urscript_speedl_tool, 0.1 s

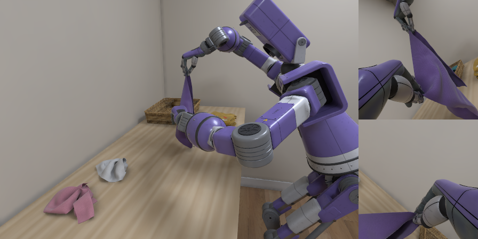R 33 141 1166, -21 95 22, -94 -26 22, 0, tips 13 43 124, 17 52 126, 3 48 126, -12 47 122. L -8 340 1019, -17 71 68, 17 70 -69, 0, tips 14 -45 125, 20 -54 126, 3 -49 125, -13 -47 122. Base. Camera 1333, -1 30 95, 100 3 0

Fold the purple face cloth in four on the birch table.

speedl(in_tool([0.000, 0.000, 0.000, 0.00, 0.00, 0.00]), a=5) # right
rq_move(255) # right
set_thumb([0.000, 0.000, 0.000]) # right
set_index([0.000, 0.000, 0.000]) # right
set_middle([0.000, 0.000, 0.000]) # right
set_ring([0.000, 0.000, 0.000]) # right
speedl(in_tool([0.000, 0.000, 0.000, 0.00, 0.00, 0.00]), a=5) # left
rq_move(255) # left
set_thumb([0.000, 0.000, 0.000]) # left
set_index([0.000, 0.000, 0.000]) # left
set_middle([0.000, 0.000, 0.000]) # left
set_ring([0.000, 0.000, 0.000]) # left
set_base([0.000, 0.000, 0.00])
